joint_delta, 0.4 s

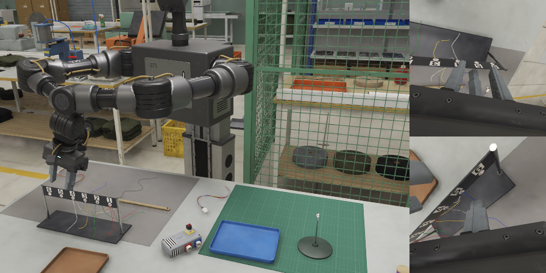R joints 94 20 -110 115 -65 -32 15, 535 -112 904, 45 11 -89, -20 -95 -22, 0. L joints 93 -1 -94 70 -70 4 0, 581 -74 972, 9 -30 -95, 27 -91 31, 44. Torso joints 746. Base. Camera 1154 894 1537, -75 -54 -38, -58 82 -3

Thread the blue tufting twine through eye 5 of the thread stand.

R488528507505548474421500 L500498499497500502497500 B500500500
